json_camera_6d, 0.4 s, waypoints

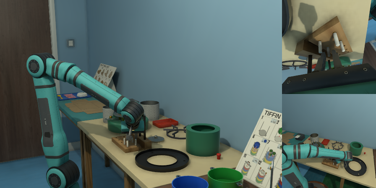R -43 223 1728, -2 62 78, -100 3 -5, 22. Camera 614, -2 -98 -20
{"arm": {"position": [-0.043, 0.223, 1.728], "rotation": [0.053, 0.783, -0.620, -0.998, 0.028, -0.050], "gripper": 0.022}}

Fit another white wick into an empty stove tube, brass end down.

{"arm": {"position": [-0.043, 0.225, 1.728], "rotation": [0.054, 0.781, -0.622, -0.998, 0.029, -0.050], "gripper": 0.022}}
